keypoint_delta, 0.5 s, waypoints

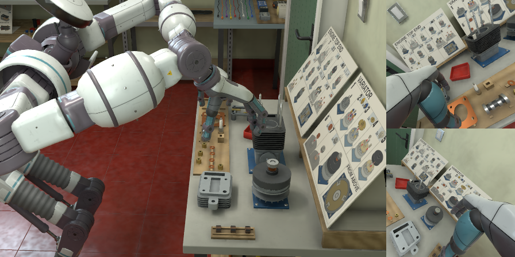R 90 610 1065, 0 100 0, 96 0 29, 111, tips 21 -8 153, 30 124 155, 6 124 155. L 73 802 1616, 1 100 0, -100 1 4, 51, tips 21 -9 154, 21 -107 154, 9 -54 92. Base. Camera 896, -1 49 87, 100 1 0

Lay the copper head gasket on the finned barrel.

R500501500500499499501499499t500500500i500501501m500500500 L499566506500499499491501499t500500500i500501500m500500500 B500500500
